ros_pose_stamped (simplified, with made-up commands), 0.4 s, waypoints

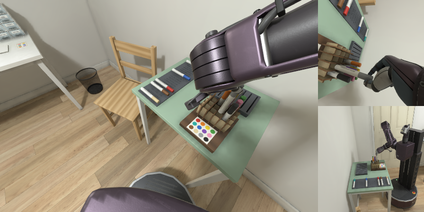R 399 -118 200, 18 -76 -63, 97 24 -1, 5, tips 14 27 104, 13 52 105, 6 38 54, -8 36 48, -19 35 44. Base. Camera 122 20 410, 59 17 -79, 28 -96 0
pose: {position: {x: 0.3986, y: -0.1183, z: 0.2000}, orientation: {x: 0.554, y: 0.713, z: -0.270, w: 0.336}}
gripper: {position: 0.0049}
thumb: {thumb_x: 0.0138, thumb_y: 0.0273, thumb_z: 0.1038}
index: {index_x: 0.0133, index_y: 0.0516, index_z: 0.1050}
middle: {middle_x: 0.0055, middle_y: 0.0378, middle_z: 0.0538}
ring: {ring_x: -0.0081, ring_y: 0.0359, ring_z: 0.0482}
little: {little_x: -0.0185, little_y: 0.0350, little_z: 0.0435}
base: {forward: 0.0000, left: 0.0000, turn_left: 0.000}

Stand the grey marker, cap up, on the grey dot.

pose: {position: {x: 0.3983, y: -0.1174, z: 0.1886}, orientation: {x: 0.554, y: 0.713, z: -0.270, w: 0.336}}
gripper: {position: 0.0000}
thumb: {thumb_x: 0.0145, thumb_y: 0.0329, thumb_z: 0.1022}
index: {index_x: 0.0141, index_y: 0.0459, index_z: 0.1033}
middle: {middle_x: 0.0055, middle_y: 0.0373, middle_z: 0.0544}
ring: {ring_x: -0.0081, ring_y: 0.0352, ring_z: 0.0476}
little: {little_x: -0.0179, little_y: 0.0345, little_z: 0.0440}
base: {forward: 0.0001, left: 0.0002, turn_left: 0.000}
